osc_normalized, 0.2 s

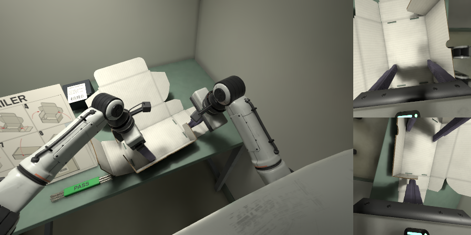R 480 -248 64, 38 14 -91, 91 13 40, 0. L 493 -57 17, 3 -24 -97, -99 -14 0, 106. Base. Head -24 50. Camera 137 -31 582, 59 -26 -76, -41 -91 0

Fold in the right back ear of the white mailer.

[0.174, -0.173, -0.023, 0.076, 0.098, 0.035, 1.00, 0.000, 0.000, 0.000, 0.000, 0.000, 0.000, -0.66, 0.000, 0.000, 0.000, 0.000, 0.000]
